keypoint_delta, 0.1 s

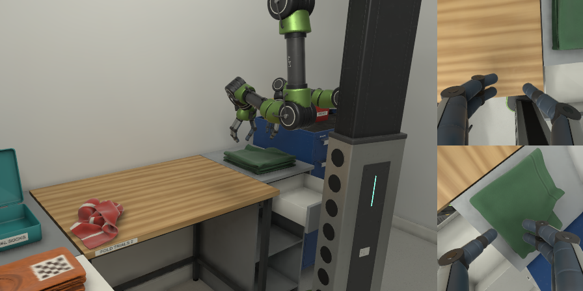R 276 499 1928, -20 95 24, -9 -26 96, 38, tips 0 -28 145, 12 27 147, -12 27 147. L 117 464 1697, -12 99 12, 89 6 45, 38, tips 0 28 145, 12 -27 147, -12 -28 147. Base. Camera 1497, 1 28 96, 100 -3 0

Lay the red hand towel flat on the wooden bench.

R519518468497500476512511488t500499500i500500500m500500500 L500515500514501494510504482t500501500i500500500m500500500 B500500500
